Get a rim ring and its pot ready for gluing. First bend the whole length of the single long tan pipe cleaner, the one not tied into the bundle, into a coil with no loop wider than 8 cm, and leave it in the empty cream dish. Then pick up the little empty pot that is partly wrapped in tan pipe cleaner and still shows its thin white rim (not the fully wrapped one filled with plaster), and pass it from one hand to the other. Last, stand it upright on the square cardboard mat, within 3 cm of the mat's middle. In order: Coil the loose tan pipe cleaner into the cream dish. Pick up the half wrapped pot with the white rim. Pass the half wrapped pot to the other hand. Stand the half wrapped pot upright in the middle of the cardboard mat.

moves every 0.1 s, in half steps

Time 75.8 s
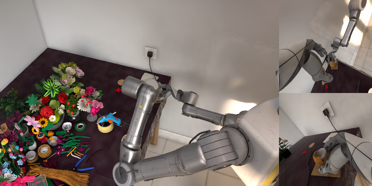C545 R528785532408540497495496600068t512509634i525593635m507593635r489544570e638755449 L513717461490593535422514440074t511495634i526404635m507404636r489457571e491737373

R536480502t500499500i500501500m500501500
R545474501t499496500i500504500m500504500
R548470499t500499500i500501500m500501500
R554460500t499497500i500503500m500503500e577500531
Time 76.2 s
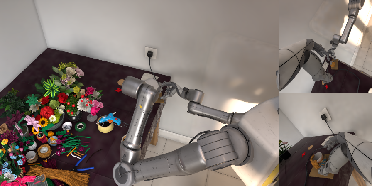C545 R537781532408540497495496600074t511506634i526596635m507596635r489543571e651757452 L513717461490593535422514440074t511495634i526404635m507404636r489457571e491737373

R562446502e587492541
R567430502e593482547
R563418500e590474549
R553424499e573472545
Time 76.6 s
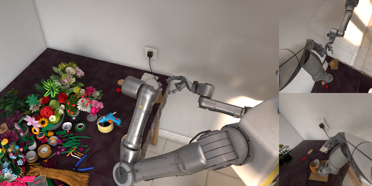C545 R550767533408540498496496600077t511504634i526598635m507598635r489543571e670755461 L513717461490593535422514440074t511495634i526404635m507404636r489457571e491737373

R538442501e551474535
R522464501
hold
R503494498
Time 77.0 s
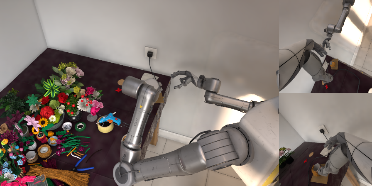C545 R555759533408540497495496600077t511504634i526598635m507598635r489543571e678751465 L513717461490593535422514440074t511495634i526404635m507404636r489457571e491737373

hold
hold
hold
hold
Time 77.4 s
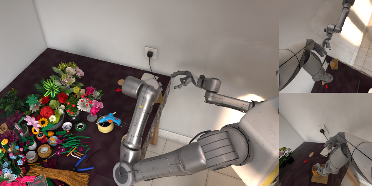C545 R555759533408540497495496600077t511504634i526598635m507598635r489543571e678751465 L513717461490593535422514440074t511495634i526404635m507404636r489457571e491737373

hold
hold
hold
R502498499
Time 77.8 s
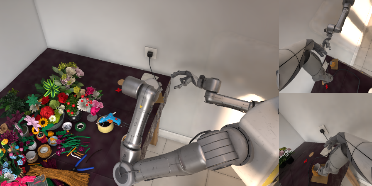C545 R555759533408540497495496600077t511504634i526598635m507598635r489543571e678751465 L513717461490593535422514440074t511495634i526404635m507404636r489457571e491737373

done
